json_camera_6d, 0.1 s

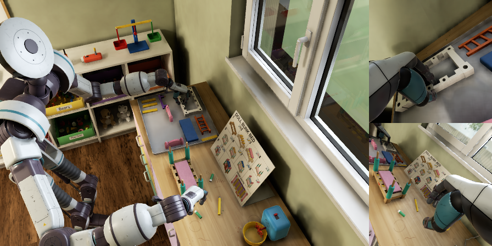R 44 354 1461, 14 60 79, 61 -68 41, 40, tips 22 28 153, 33 88 154, 9 88 154. L -17 -142 2297, 5 70 71, -96 24 -17, 14, tips 22 -38 153, 34 -72 155, 9 -72 154. Base. Camera 1564, -5 -70 -71
{"right": {"position": [0.044, 0.354, 1.461], "rotation": [-0.782, -0.422, 0.459, 0.608, -0.678, 0.413], "gripper": 0.040, "thumb": [0.022, 0.028, 0.153], "index": [0.033, 0.088, 0.154], "middle": [0.009, 0.088, 0.154]}, "left": {"position": [-0.017, -0.142, 2.297], "rotation": [0.292, 0.672, -0.681, -0.955, 0.240, -0.173], "gripper": 0.014, "thumb": [0.022, -0.038, 0.153], "index": [0.034, -0.072, 0.155], "middle": [0.009, -0.072, 0.154]}, "base": [0.000, 0.000, 0.000]}

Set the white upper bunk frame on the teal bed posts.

{"right": {"position": [0.044, 0.354, 1.461], "rotation": [-0.782, -0.422, 0.459, 0.608, -0.678, 0.413], "gripper": 0.040, "thumb": [0.021, 0.028, 0.153], "index": [0.033, 0.088, 0.154], "middle": [0.009, 0.088, 0.154]}, "left": {"position": [-0.017, -0.141, 2.297], "rotation": [0.291, 0.672, -0.681, -0.955, 0.239, -0.173], "gripper": 0.000, "thumb": [0.026, -0.071, 0.140], "index": [0.031, -0.055, 0.148], "middle": [0.008, -0.057, 0.147]}, "base": [0.000, 0.000, 0.000]}
